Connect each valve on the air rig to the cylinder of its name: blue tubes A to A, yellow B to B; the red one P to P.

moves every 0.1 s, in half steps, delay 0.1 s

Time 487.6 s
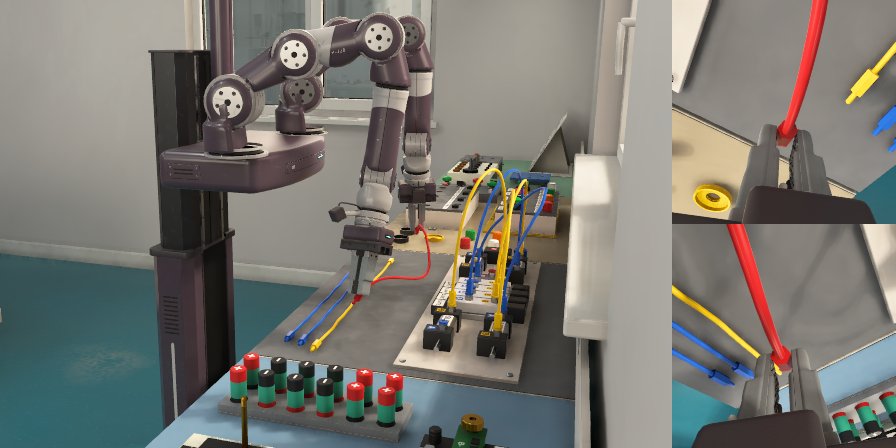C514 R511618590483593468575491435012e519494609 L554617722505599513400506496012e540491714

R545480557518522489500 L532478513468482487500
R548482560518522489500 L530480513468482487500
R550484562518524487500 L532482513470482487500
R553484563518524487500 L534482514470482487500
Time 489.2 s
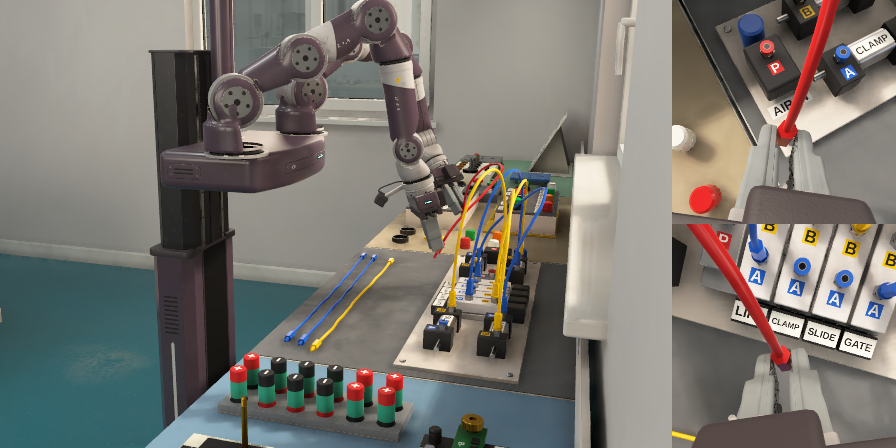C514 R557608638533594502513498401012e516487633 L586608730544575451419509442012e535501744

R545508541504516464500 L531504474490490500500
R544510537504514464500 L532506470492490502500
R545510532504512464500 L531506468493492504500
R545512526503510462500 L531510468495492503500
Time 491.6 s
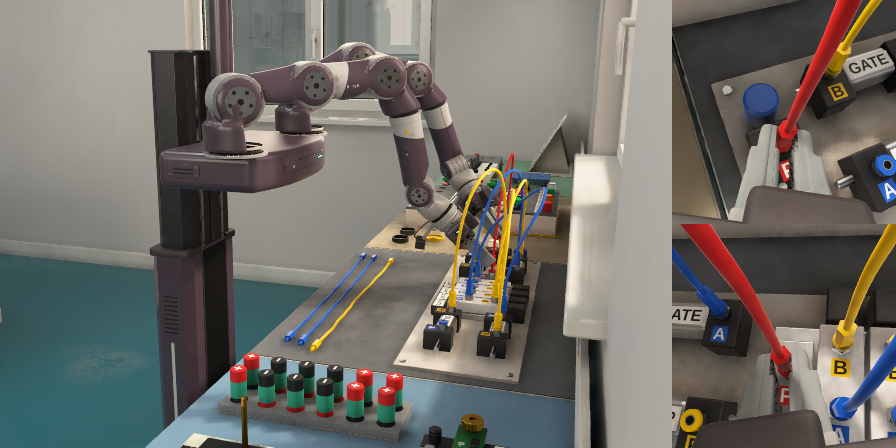C514 R588621651571570497495502400012e523516645 L608620712548570447426500433012e548520732

R495526497499498506500 L496524501505498503500
R498528499500498508500 L500526498505498505500
R500530498500500510500 L500526498
R495530497 L498528500
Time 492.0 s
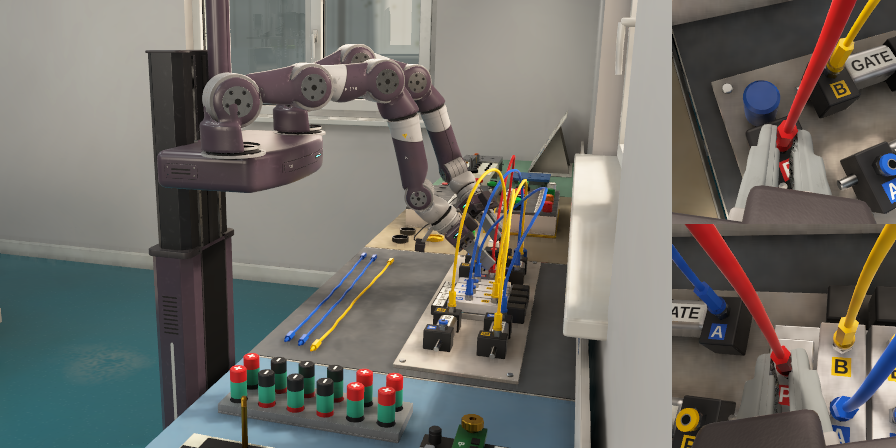C514 R588622651572570498495502400012e523518645 L608622712549570447426501433012e548522732

R493530498 L496528501
R497528497 L498526499
R498526499 L500522498
R498526499498500511500 L500522498506500507500
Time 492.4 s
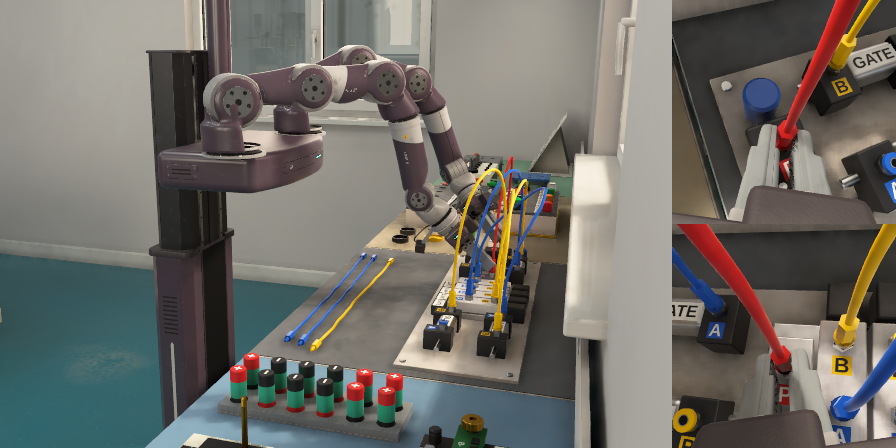C514 R588623651571570498495502400012e523518645 L608623712548570447426501433012e548523732

R498524499500500508500 L498520499
R498516499 L500512498503498503500
R498508499501500504500 L500506498500498502500
R498502499500500502500 L500500498500500502500
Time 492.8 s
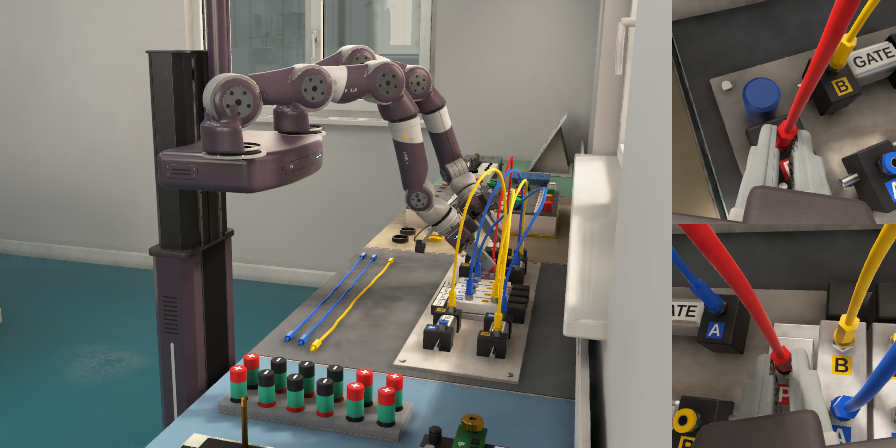C514 R588623651571570497495501400012e523518645 L608623712548570448426501433012e548522732

R498498499 L500496498
L500496498500500500500
hold
hold
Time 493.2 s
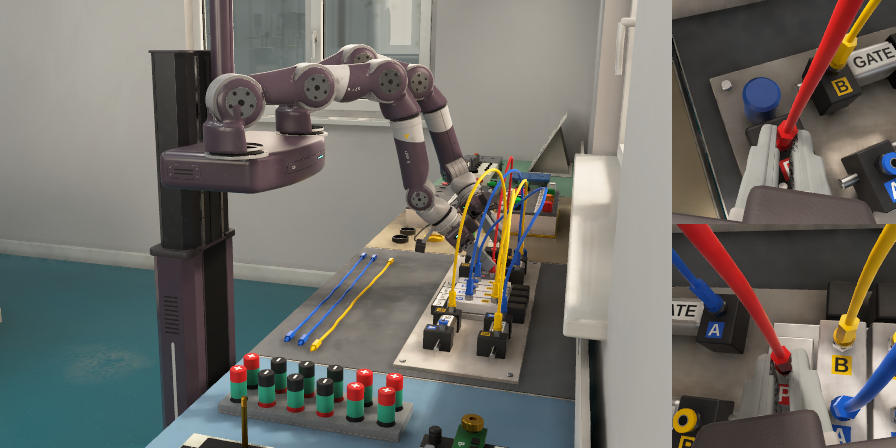C514 R588623651571571497495501400012e523517645 L608623712548570447426500433012e548521732

hold
hold
R497498497
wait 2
R497498497500500500510 L500496498500500500510
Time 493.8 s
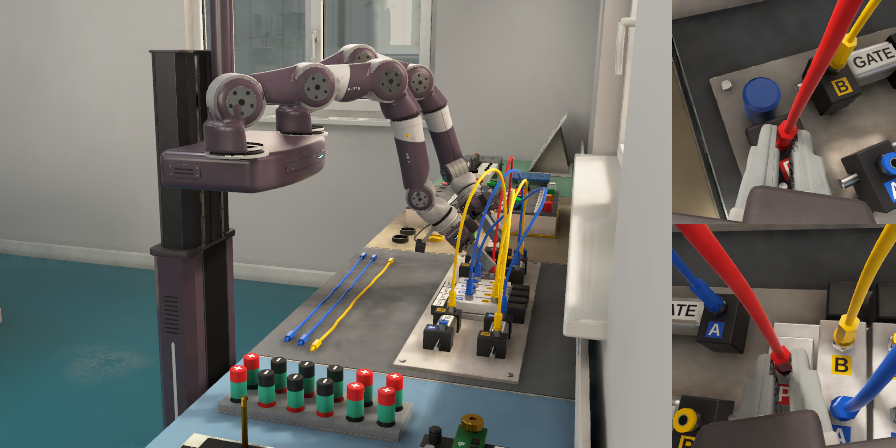C514 R588623651571571497495502400012e523517645 L608623712548570447426500433012e548521732

R497498497500500500509 L500496498500500500509
hold
hold
hold
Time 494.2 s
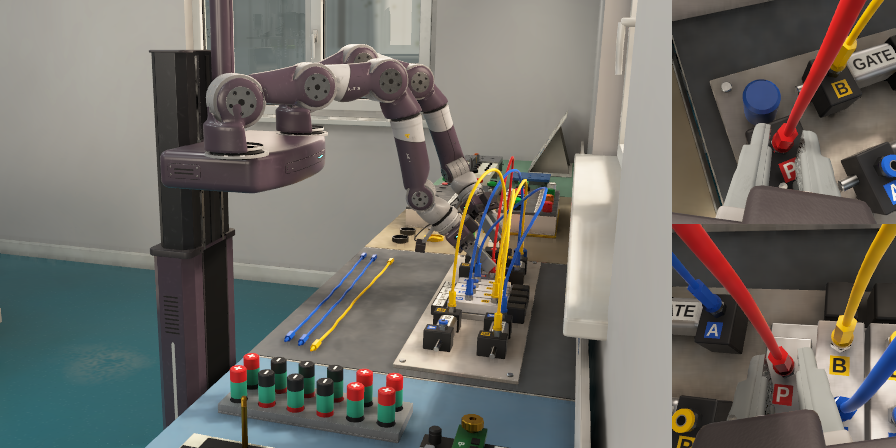C514 R588623651570571497495502400021e523517645 L609622711547571447426500433021e548521732

hold
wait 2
R495498497 L496496499
R477486497 L484484512
R456470498 L470468528
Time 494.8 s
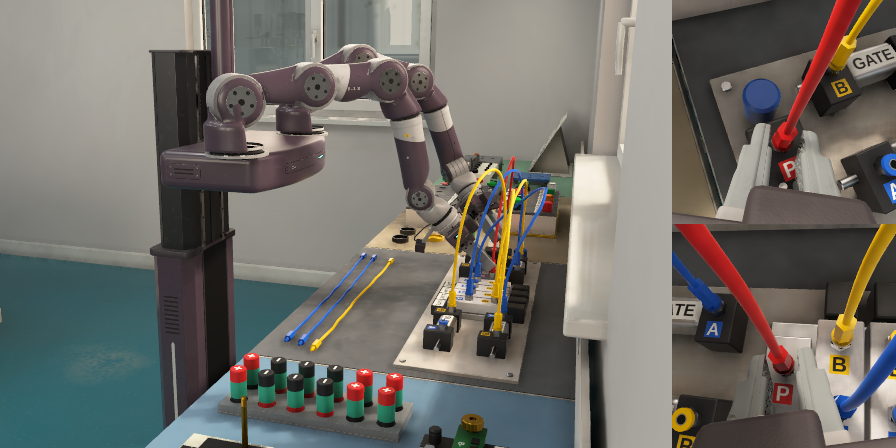C514 R588623651570571497495501400021e523517645 L608622712547571447426500433021e548521732

R442462498498498500500 L460460537506500499500
R437464495498496500500 L455464536513504501500
R449472492497494505500 L463472525523506503500
R463482493496490507500 L474480512532508505500
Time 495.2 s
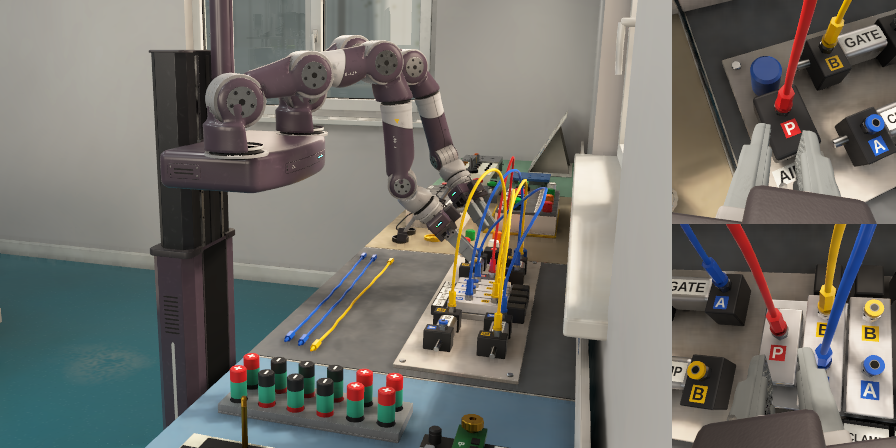C514 R576616651570571498497501400021e520508646 L600615719547574451425504434021e544512736

R471486491496488509500 L479486505539510507500
R470488489495488512500 L478488503539510507500
R466488486495486514500 L474488504537510507500
R461486483493486514500 L471488507537510509500
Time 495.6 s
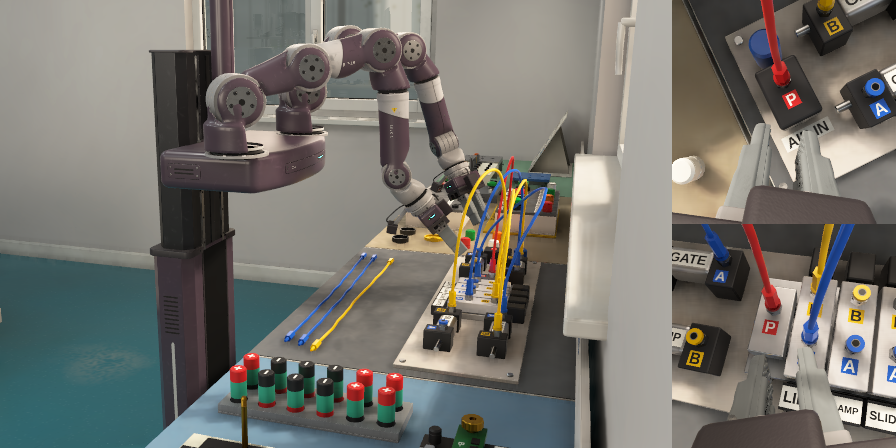C514 R570613649564576502506497400021e519501644 L596612721541586470420518442021e542502730

R457488477494484518500 L468490506537510509500
R456490474493484520500 L466492502538512511500
R453492466493482522500 L463494499536512512500
R447492459492480525500 L458496498536512512500
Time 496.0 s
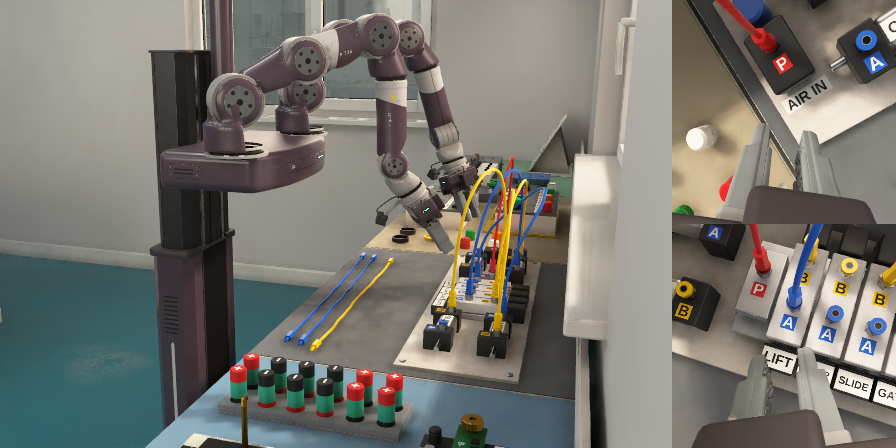C514 R561611644554584505518494402021e518494639 L590610722533594490415525454021e541494723

R438494449490478527500 L451498493534514514500
R434498442491478529500 L448498490532514515500
R433502438491478531500 L446500490529512516500
R432502434489476531500 L446502489524512515500
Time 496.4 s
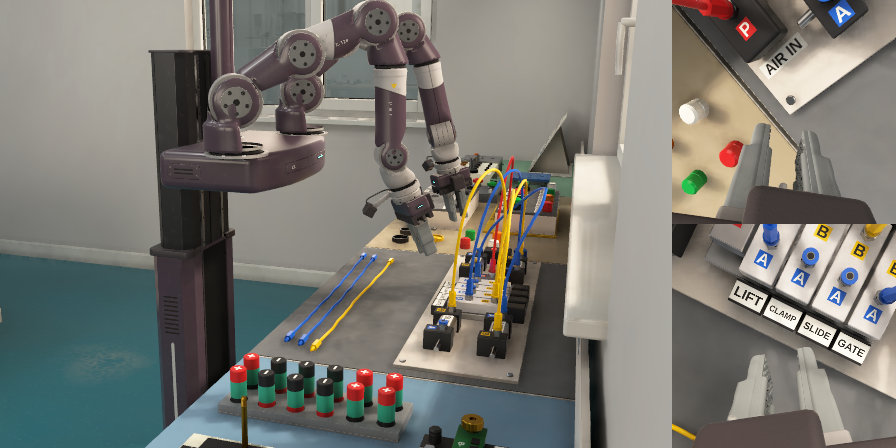C514 R549610634535593506535493406021e517488630 L580610721524596511409526469021e540490714

R432502432489476530500 L445504487522514515500
R431504428489476530500 L445506485520514514500
R431508428489476530500 L442506483520512514500
R433508428488476528500 L444506483517512512500
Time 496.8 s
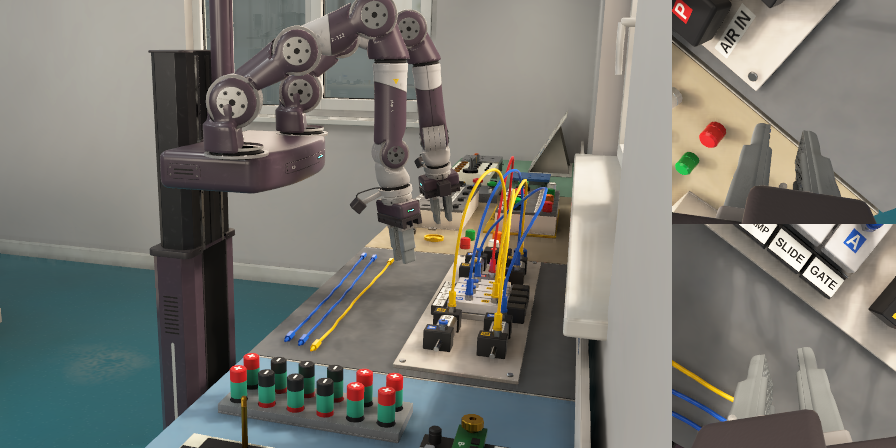C514 R535611620513599504552496414021e516485620 L569611719516596524404521482021e541489707

R433508428486476528500e501504471 L444508483515514513500e505508462
R435508429486476526500e502504483 L447508484515514511500e505508462
R432512422480472528500 L445508485515514511500
R432514424482474527500 L447508484515514509500
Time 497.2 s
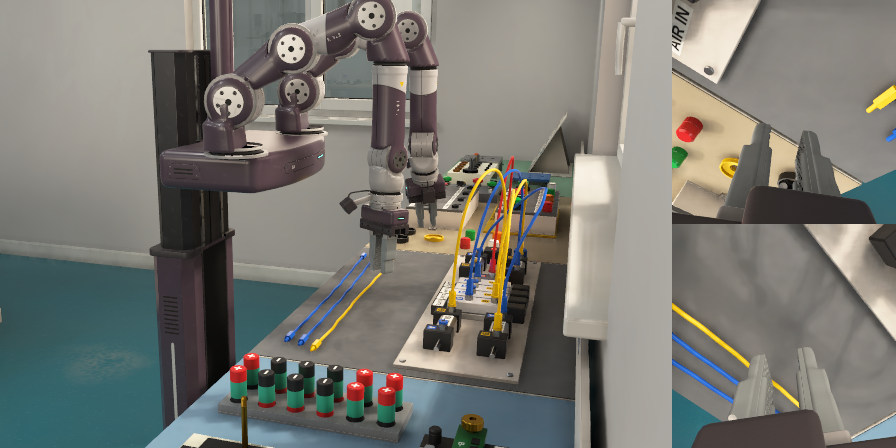C514 R521613606494600495567501425021e516486611 L558613715511593534401514493021e541490698

R437512435483474525500 L449510486515514509500
R438512439481474525500 L450510488515516509500
R441514444479474522500 L452512489514516507500
R444516448476474520500 L456514490516516506500
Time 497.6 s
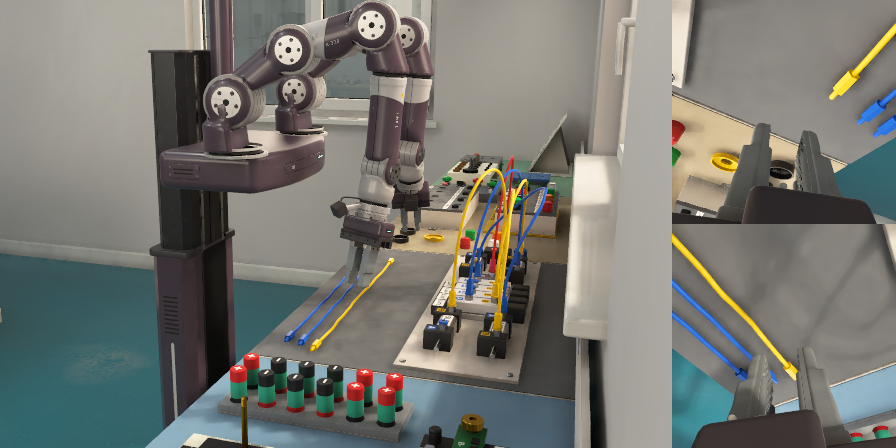C514 R508616592478596481579506439021e517490605 L548615712510590543400508506021e540494690

R449520453476474518500 L459516492515516504500
R455522458473474517500 L463520493517516504500
R458526463472476513500 L468524494519516502500
R463530468469476510500 L472528496520516499500
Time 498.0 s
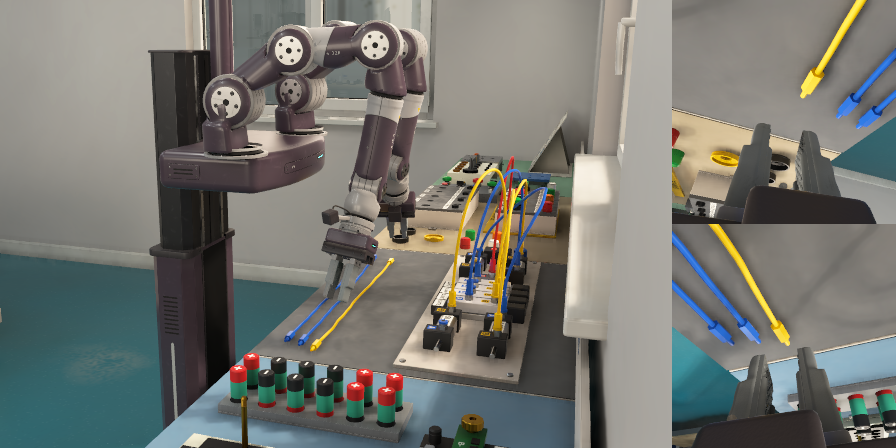C514 R498620582472587460588507454021e518499605 L539619711513584553402503518021e537501679

R469534475466478506500 L477532499522514499500
R474536479468480504500 L482536500524514498500
R480540484474486502500 L488540503520512497500
R485542489482490500500 L493540506514508497500
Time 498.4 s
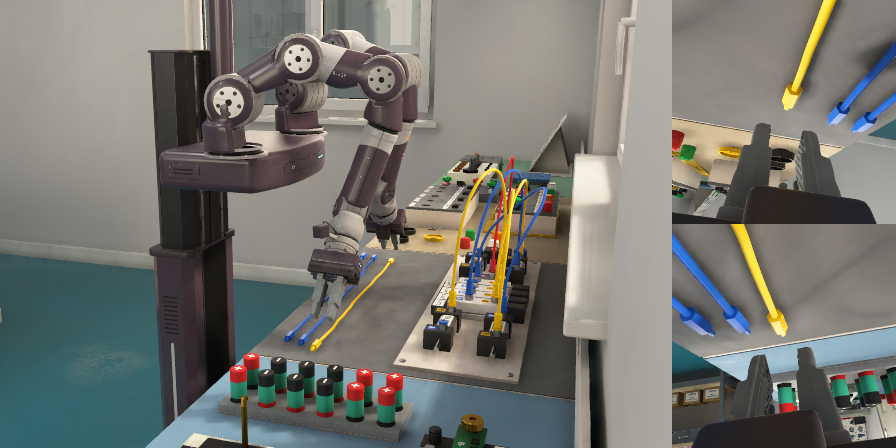C514 R492628577476575438594503466021e521515612 L535627710520574565404500529021e534514666

R490528494489494498500 L495526505
R496510499496498499500
hold
L500498498500500500500
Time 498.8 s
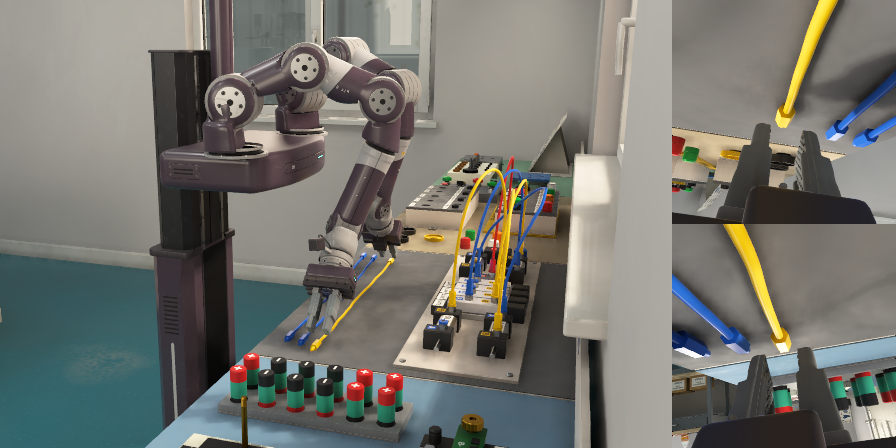C514 R490633576478571433595500469021e521525615 L534632711522571567405500531021e532523663

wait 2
Re458488498
hold
R500498502
R501498504
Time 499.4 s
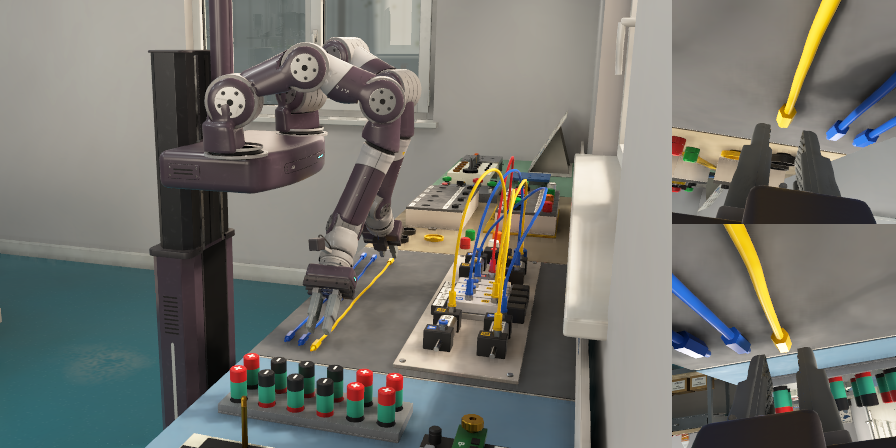C514 R490633576478571433595500469021e521525615 L535631711522571567405500531021e532523663

hold
Re458488498
Re458488498
Re458488498
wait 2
R493510489 L501514514
